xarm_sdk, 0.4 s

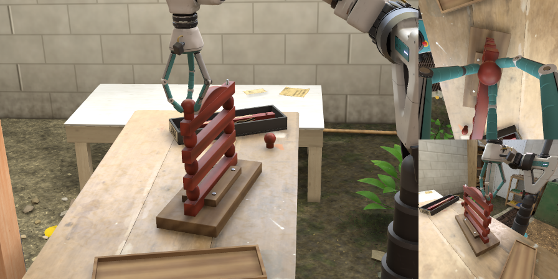R 568 -101 1051, 0 0 -100, 76 -66 0, 31, tips 0 -21 197, 25 5 198, -12 16 197. Base. Camera 494 1457 1612, 2 -92 -39, -100 0 -4
arm.set_servo_cartesian([567.7, -101.5, 1050.8, -180.0, 0.1, 49.1])
arm.set_gripper_position(152)
arm.move_thumb(0.0, -20.9, 197.2)
arm.move_index(24.7, 5.4, 198.4)
arm.move_middle(-11.6, 16.2, 197.3)
base.move(0.0, 0.0, 0.0)

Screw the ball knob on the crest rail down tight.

arm.set_servo_cartesian([568.1, -99.9, 1052.4, -179.9, 0.2, 32.7])
arm.set_gripper_position(166)
arm.move_thumb(0.0, -23.1, 197.7)
arm.move_index(26.6, 8.5, 198.9)
arm.move_middle(-13.8, 15.9, 197.7)
base.move(0.0, 0.1, 0.0)
